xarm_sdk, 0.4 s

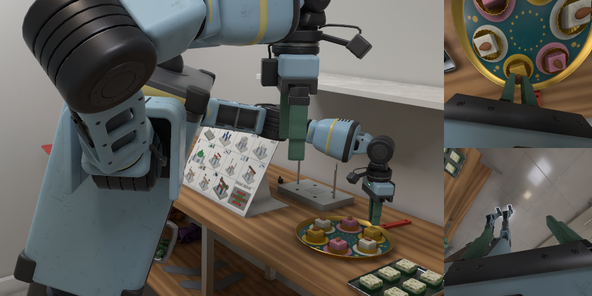R 290 -320 441, 0 0 -100, 0 -100 0, 110. L 622 303 60, 0 -1 -100, -10 100 0, 13. Base. Camera 202 -986 603, -1 97 -25, 100 2 2
right.set_servo_cartesian([289.7, -320.2, 441.4, -179.9, -0.1, 0.0])
right.set_gripper_position(850)
left.set_servo_cartesian([621.6, 303.2, 60.3, -179.7, -0.1, -174.4])
left.set_gripper_position(104)
base.move(0.0, 0.0, 0.0)

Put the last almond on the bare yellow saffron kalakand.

right.set_servo_cartesian([289.7, -320.2, 441.5, -179.9, -0.1, 0.0])
left.set_servo_cartesian([620.7, 303.5, 46.1, -179.7, -0.1, -174.8])
left.set_gripper_position(90)
base.move(-0.1, 0.1, 0.0)
